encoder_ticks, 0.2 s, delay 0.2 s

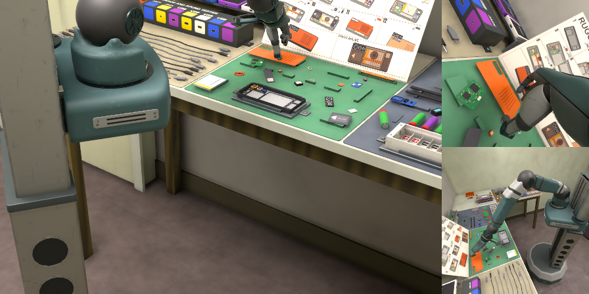R joints -41 60 84 -9 -17, 581 455 39, 24 -3 -97, 58 81 12, 35, tips 15 11 117, 16 79 111, 7 43 74. Torso joints 694. Base. Camera -100 -1131 767, 26 82 -51, 95 -30 0
1584,2726,3004,1948,1855,35,15,11,117,16,79,111,7,43,74,694,0,0,2048

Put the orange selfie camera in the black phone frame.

1592,2716,3005,1996,1914,13,17,25,106,17,61,107,7,43,74,694,0,0,2048
